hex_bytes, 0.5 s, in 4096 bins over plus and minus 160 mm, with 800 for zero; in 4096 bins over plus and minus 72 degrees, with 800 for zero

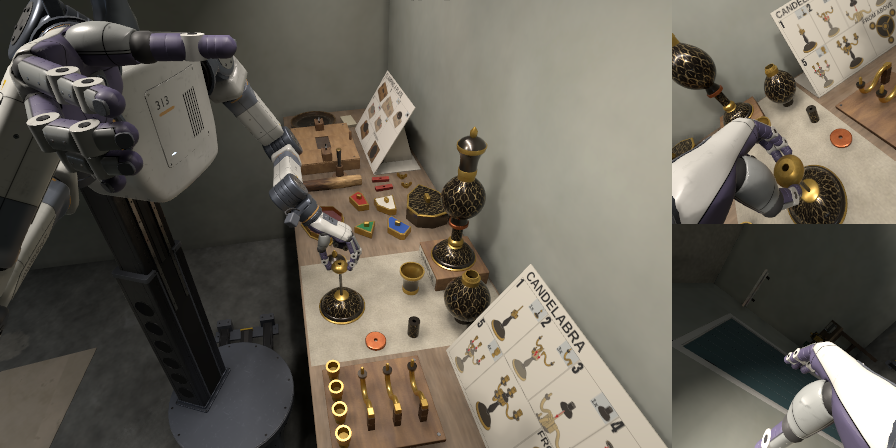R -104 82 259, 96 -2 -29, -29 0 -96, 96, tips 15 -12 123, 21 106 124, 4 106 125, -13 107 122, -28 104 102. L -26 730 767, 4 97 -23, -100 5 2, 36, tips 15 -21 124, 24 -73 125, 6 -72 125, -10 -43 56, -22 -42 51. Base. Camera 884, -3 62 79, 100 5 0

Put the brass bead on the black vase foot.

80080080080080080000080080080080080080080080080080080080080080080075F820ACB800800800C7B800800800800800800800800800800800800800800800800800800
